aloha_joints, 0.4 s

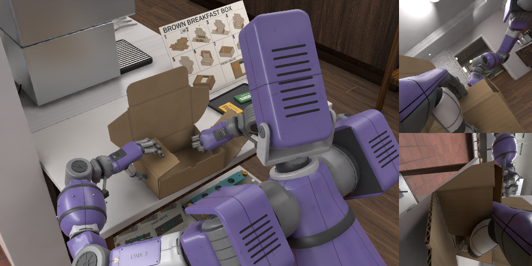R joints 77 54 -53 119 53 -44 -46, 562 -112 887, 75 -2 -66, 3 100 0, 0, tips 14 41 123, 17 53 125, 4 52 125, -12 51 121. L joints 81 44 -43 81 136 -70 -76, 528 97 940, -1 -69 -72, 2 72 -69, 68, tips 15 -5 125, 21 -87 126, 4 -88 125, -13 -88 121. Torso joints 352. Base. Camera -320 569 1783, 63 -48 -60, -62 -79 -2
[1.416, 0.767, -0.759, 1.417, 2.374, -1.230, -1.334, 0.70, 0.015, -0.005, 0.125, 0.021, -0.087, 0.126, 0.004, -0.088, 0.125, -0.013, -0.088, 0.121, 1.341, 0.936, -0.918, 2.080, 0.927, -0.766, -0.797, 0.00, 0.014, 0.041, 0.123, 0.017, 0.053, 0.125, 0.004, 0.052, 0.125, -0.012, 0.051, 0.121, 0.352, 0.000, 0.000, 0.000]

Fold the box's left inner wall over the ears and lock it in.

[1.566, 0.780, -0.890, 1.497, 2.143, -1.223, -1.126, 0.59, 0.015, -0.013, 0.125, 0.021, -0.083, 0.126, 0.004, -0.085, 0.126, -0.013, -0.082, 0.121, 1.300, 0.944, -0.917, 2.085, 0.870, -0.716, -0.797, 0.00, 0.018, 0.067, 0.111, 0.020, 0.036, 0.117, 0.004, 0.045, 0.121, -0.012, 0.049, 0.120, 0.352, 0.000, 0.000, 0.000]
